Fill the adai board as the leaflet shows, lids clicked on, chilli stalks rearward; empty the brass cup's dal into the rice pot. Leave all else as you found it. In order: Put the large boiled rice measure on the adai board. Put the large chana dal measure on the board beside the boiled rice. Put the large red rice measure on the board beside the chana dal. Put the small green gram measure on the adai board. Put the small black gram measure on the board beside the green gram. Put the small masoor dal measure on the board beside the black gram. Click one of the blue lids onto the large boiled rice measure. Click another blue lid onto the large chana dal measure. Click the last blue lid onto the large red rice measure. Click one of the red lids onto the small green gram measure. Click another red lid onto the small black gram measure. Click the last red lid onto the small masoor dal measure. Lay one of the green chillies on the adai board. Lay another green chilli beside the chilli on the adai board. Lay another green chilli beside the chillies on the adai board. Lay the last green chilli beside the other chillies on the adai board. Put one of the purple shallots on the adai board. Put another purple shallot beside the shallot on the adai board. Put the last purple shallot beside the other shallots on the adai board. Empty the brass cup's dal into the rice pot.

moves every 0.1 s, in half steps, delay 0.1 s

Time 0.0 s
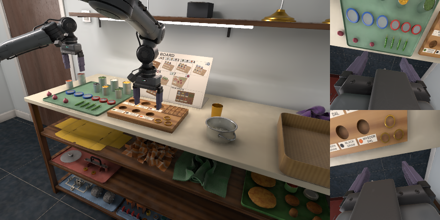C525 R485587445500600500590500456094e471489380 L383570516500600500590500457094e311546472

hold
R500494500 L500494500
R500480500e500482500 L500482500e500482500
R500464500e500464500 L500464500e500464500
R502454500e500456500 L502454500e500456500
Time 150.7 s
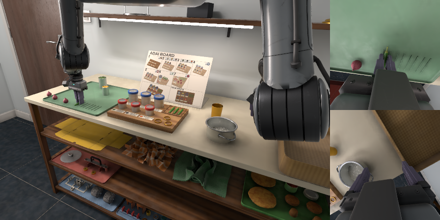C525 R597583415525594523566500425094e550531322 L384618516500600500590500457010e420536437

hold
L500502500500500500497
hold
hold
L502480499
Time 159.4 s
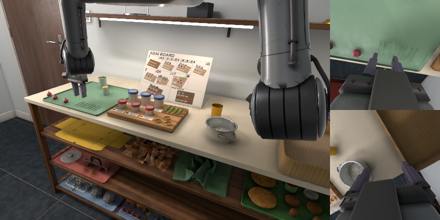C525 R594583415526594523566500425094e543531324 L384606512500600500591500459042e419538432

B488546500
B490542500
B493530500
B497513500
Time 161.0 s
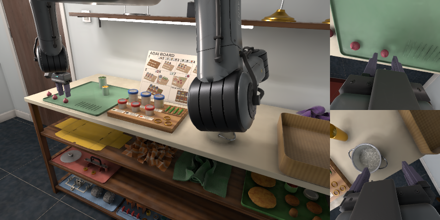C525 R572583420525594523566500425094e525531328 L363611516500600500592500460042e400538436

L498534501
L500518500
hold
L500502500
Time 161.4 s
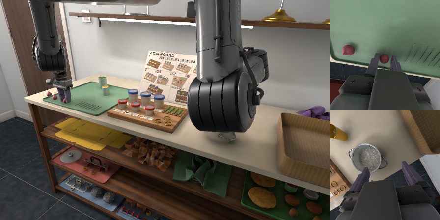C525 R572583420525594523566500425094e525531328 L363617517500600500591500459028e399538437

hold
hold
L505482497500498500500
L516464492
L548460479500498500500
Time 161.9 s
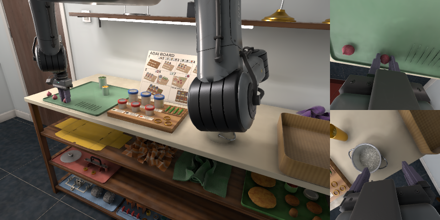C525 R572583420525594523566500425094e525531328 L364614516500600500592500460027e401539435

L581468466
L602480453
L612490451
L614494452
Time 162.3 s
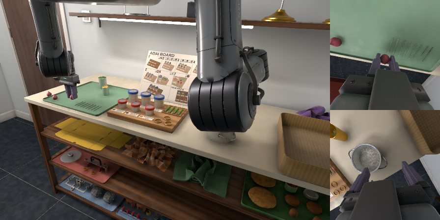C525 R572583420525594523566500425094e525531328 L382608508500600500592500461027e409540420

L614494452
L615494449
L615494449
L614494450
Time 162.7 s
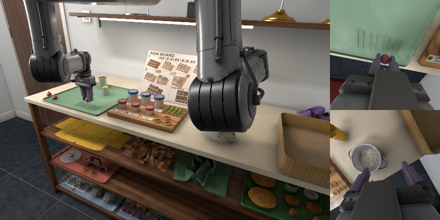C525 R572583420525594523566500425094e525531328 L408606497500600500592500461027e409539406

L613492453
L614492452
L614494452
L614494452
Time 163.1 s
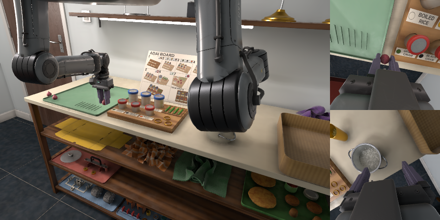C525 R572583420525594523566500425094e525531328 L433605486500600500592500461027e402538402

L614494452
L613492453
L613492454
L615494454
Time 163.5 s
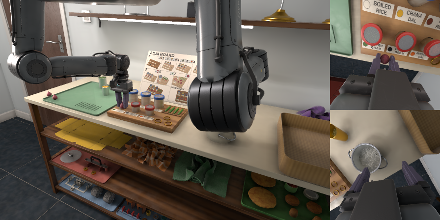C525 R572583420525594523566500425094e525531328 L458603475500600500592500461027e398539410

L617494453
L614492452
L613492453
L614496452
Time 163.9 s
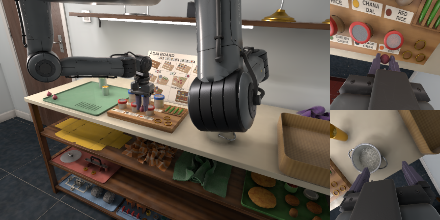C525 R572583420526594523566500425094e525530328 L483602464500600500592500461027e408540420

L611500453
L588512462
L563526474
L533528486
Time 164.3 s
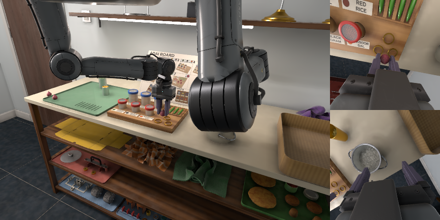C525 R572583420526594523566500425094e525530328 L505604455500600500592500461027e423539424

L511520495
L499510498
hold
hold
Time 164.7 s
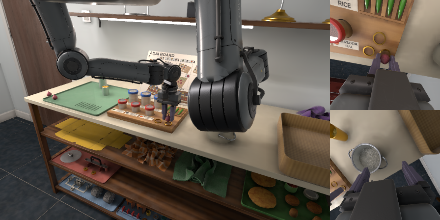C525 R572583420525594523566500425094e525531328 L508607454500600500592500461027e424539423

hold
L499508503
L501516502500498500500
L503516501
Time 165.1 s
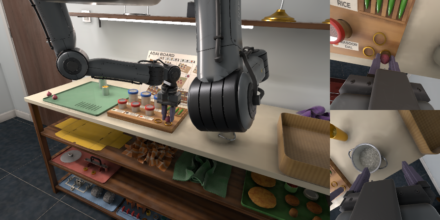C525 R572583420525594523566500425094e525531328 L508609454500600500592500461027e425539423

L500514500
L500510500
hold
L500502500
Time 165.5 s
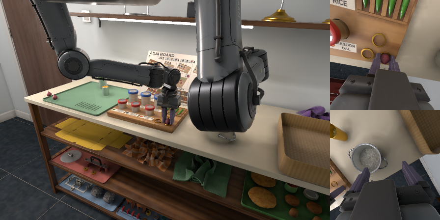C525 R572583420525594523566500425094e525531328 L508611454500600500592500462027e425539422

hold
hold
L500500500500500500510
hold
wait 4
